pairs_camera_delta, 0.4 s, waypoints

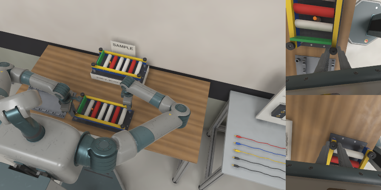R -86 72 1523, -2 52 86, -15 84 -51, 27. L -442 111 1494, -1 52 85, -1 85 -52, 26. Base. Camera 2235, 1 -52 -86

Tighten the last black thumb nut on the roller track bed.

R: position x=+1 y=+0 z=+0 rotation rx=-1.1 ry=+30.3 rz=+49.7 grip=-27 | L: position x=+0 y=-1 z=+0 rotation rx=-0.5 ry=+15.0 rz=+24.6 grip=+10 | base forward=+0 left=+0 turn_left=+0.0
